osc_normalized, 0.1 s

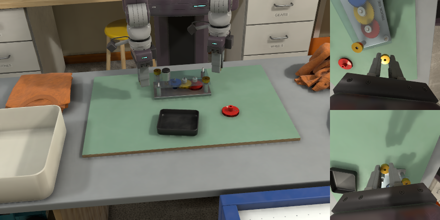R 436 -119 840, 0 0 -100, -95 -32 0, 23. L 360 125 842, 1 0 -100, -94 34 0, 23. Base. Camera 1485 22 1493, -80 -6 -59, -4 100 -5

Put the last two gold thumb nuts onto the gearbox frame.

[0.005, 0.073, 0.013, -0.001, 0.000, 0.336, 0.59, -0.015, -0.073, 0.014, 0.006, -0.001, 0.328, 0.59, 0.000, 0.000, 0.000]
